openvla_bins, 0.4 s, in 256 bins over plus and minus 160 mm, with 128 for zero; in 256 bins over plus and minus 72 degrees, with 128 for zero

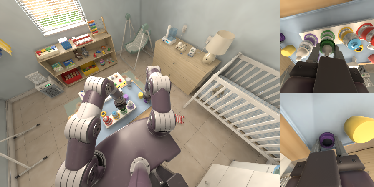R 75 74 1037, 0 53 85, -47 -75 47, 47. L -165 127 865, 0 52 85, -95 25 -16, 47. Base. Camera 944, 0 -53 -85

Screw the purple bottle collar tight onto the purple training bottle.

128 128 128 128 128 128 100 128 126 125 128 129 129 169 128 128 128
